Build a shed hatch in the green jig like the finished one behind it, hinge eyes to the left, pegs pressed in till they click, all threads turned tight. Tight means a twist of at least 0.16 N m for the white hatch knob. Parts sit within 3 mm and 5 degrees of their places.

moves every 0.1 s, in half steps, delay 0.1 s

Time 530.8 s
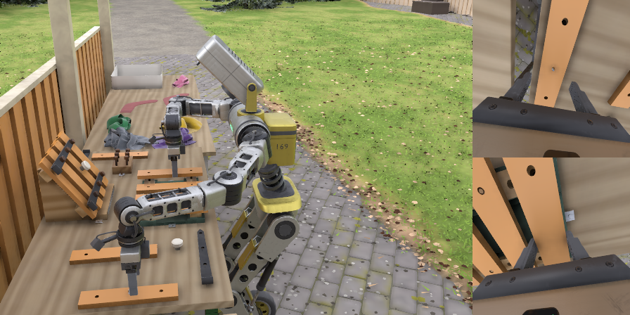C522 R438690679500600500486500599055e435640751 L433694504500600500486500599075e494641542

hold
L500500500
R498502500
R496508501500502500500
R498514502
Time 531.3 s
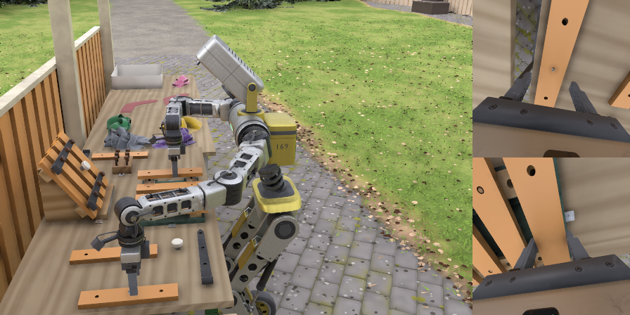C522 R438691679500600500486500599055e435640751 L433694504500600500485500599075e494641542

R500518502
R500518500
R500518500
R500512500
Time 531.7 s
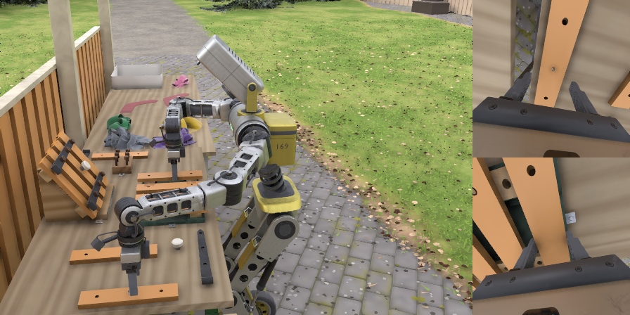C522 R438695679500600500486500599055e436642751 L433694504500600500485500599075e494641542

hold
hold
R500502500500500500517 L502522502
R500498500 L502542502500498500500
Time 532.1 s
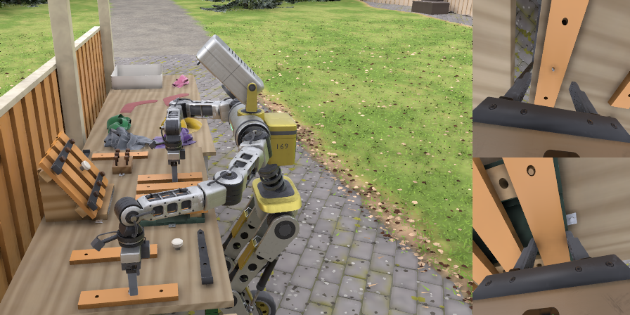C522 R438696679500600500486500599055e436643751 L433694504500600500485500599075e494641542

R498478502 L502542502
R493458508 L500534500
R472460533 L500522500
R447470559500500500503 L500512500500500500460
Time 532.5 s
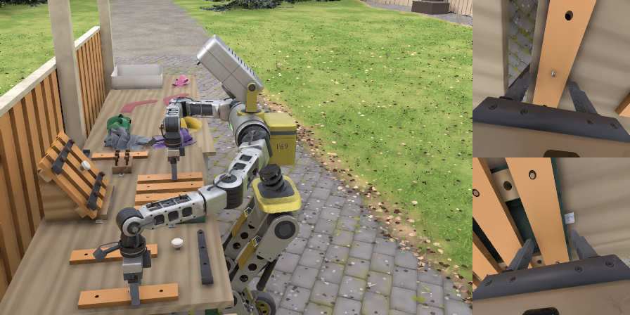C522 R436690681500600500486500599072e437639754 L433703504500600500485500599075e494644543

R436482573 L500502500500500500460
R435488576 L500496502500500500460
R433492576 L501482512500500500490
R433492576 L502468526500500500490
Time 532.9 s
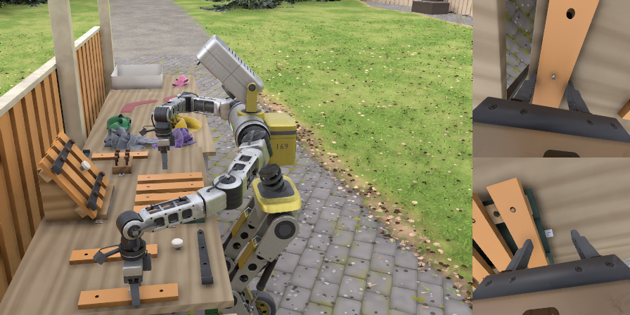C522 R422686697501600500486500599075e444638767 L433704505500600500485500599055e495643542

R433492578500502502500 L503468559500500500490
R433490576 L505474589
R433490576e517490521 L506480601
R433492576e512490516 L506482603
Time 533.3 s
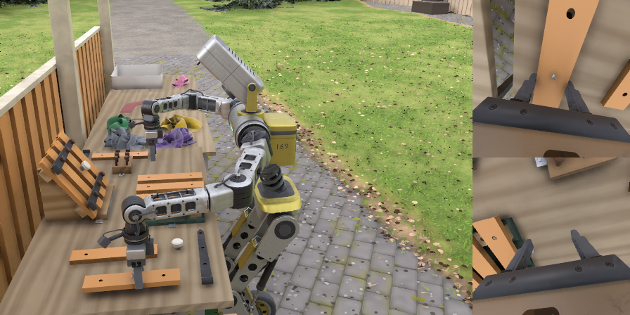C522 R409684712500600500487500599075e448638772 L434698517500600499485501599056e502642540

R433492576e506494509 L507482605
R433490578e500496502 L506480603
R433490576e497494497 L506482603e504498499
R432492574e492494490 L504484603e494496499
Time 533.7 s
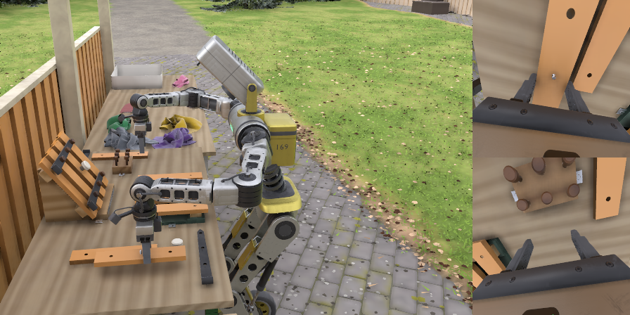C522 R393682732500600500487500599075e450636774 L436693542500600499485501599056e508640539

R431494575e486492483 L504484603
R431500577 L505484605
R434510574 L505484605
R437522569 L504484603502502500500
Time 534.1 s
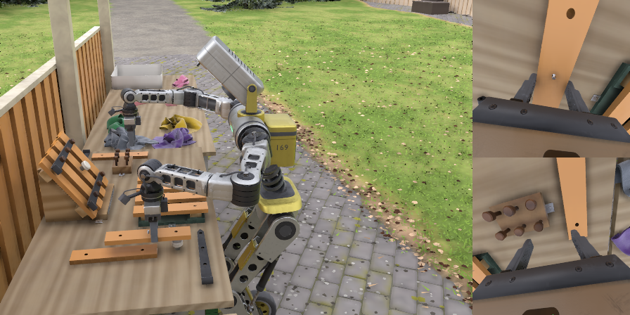C522 R378682749500600500487500599075e445635769 L437690565500600499485501599056e503640540

R450544552 L506484603
R465560534 L506486603
R479558523 L506486603
R485542516 L504486603
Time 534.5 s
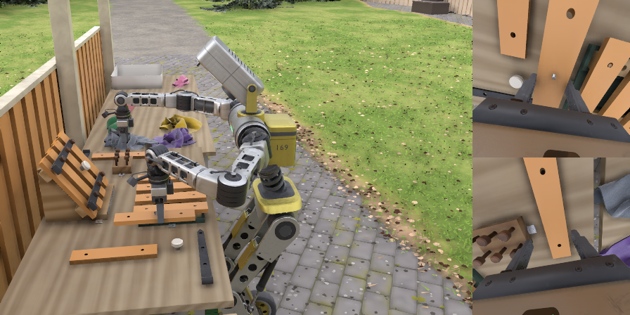C522 R369692760500600500487500599075e440639761 L439687588500600500485500599056e492642543

R491520506 L504488603e429500530
R496506501 L506492603
L506496603
L506498603
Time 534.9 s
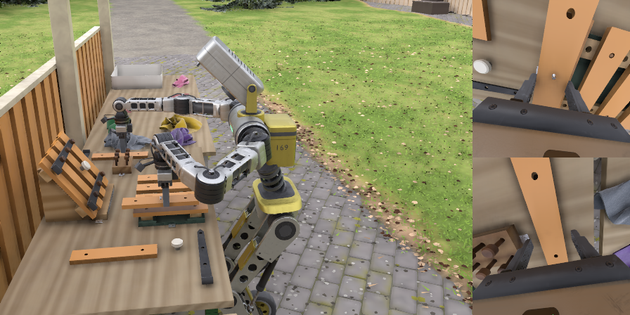C522 R367696761500600500487500599075e439640759 L440684611500600500485500599056e475643552

L506500603
L506500601
L504506593
L504514581
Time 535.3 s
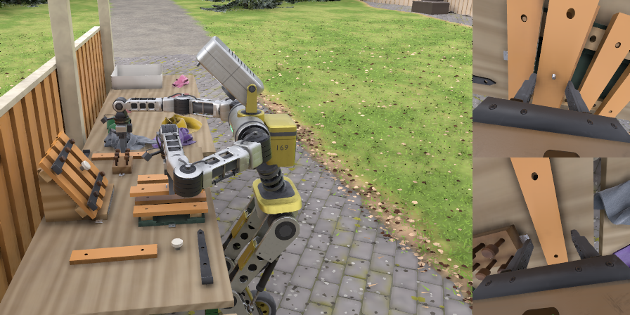C522 R367696761500600500487500599075e439640759 L442685634500600500485500599056e459644568

L503522559
L502524536
L502516518
hold
